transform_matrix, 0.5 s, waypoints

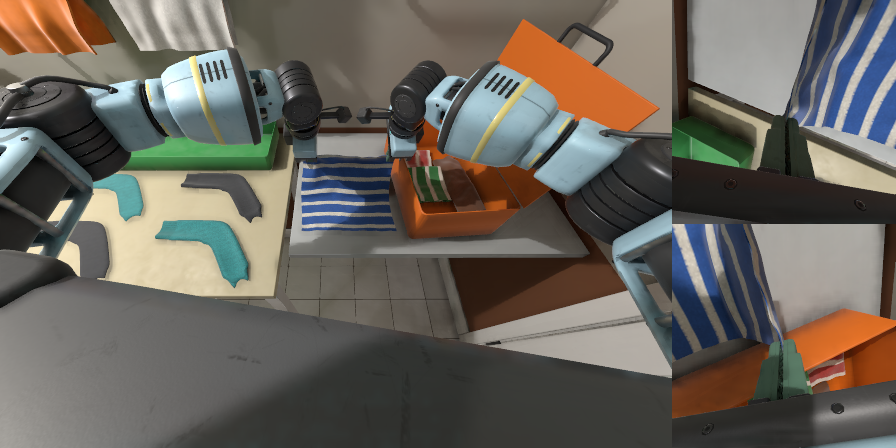R 664 -55 905, 35 4 -94, 92 17 35, 2. L 626 151 908, 35 7 -93, -92 -17 -36, 2. Base. Head 9 57. Camera 182 11 1300, 53 9 -84, 16 -99 0
right matrix: -0.176 0.921 0.347 0.664 0.984 0.172 0.042 -0.055 -0.021 0.349 -0.937 0.905; gripper: 0.002
left matrix: 0.185 -0.917 0.354 0.626 -0.983 -0.171 0.071 0.151 -0.005 -0.361 -0.933 0.908; gripper: 0.002
base: 0.000 0.000 0.000
head: 0.160 0.999

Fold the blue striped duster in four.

right matrix: -0.161 0.922 0.353 0.699 0.985 0.173 -0.005 -0.048 -0.065 0.347 -0.936 0.879; gripper: 0.000
left matrix: 0.183 -0.918 0.352 0.663 -0.983 -0.170 0.070 0.157 -0.004 -0.359 -0.933 0.883; gripper: 0.000
head: 0.160 0.998
